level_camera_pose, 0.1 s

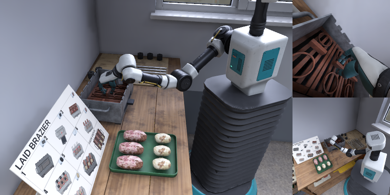R -180 667 1021, -2 97 26, -99 -5 11, 22, tips 15 28 125, 23 65 126, 7 65 126, -10 42 59, -22 41 54. Base. Camera 1561, 2 57 82, 100 -3 0
R455667505498597526401495511022t500500500i500500500m500500500r500500500l500500500 B500500500

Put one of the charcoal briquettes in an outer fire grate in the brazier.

R455666505498597526401495511021t500501500m500501500r500499504l500500503
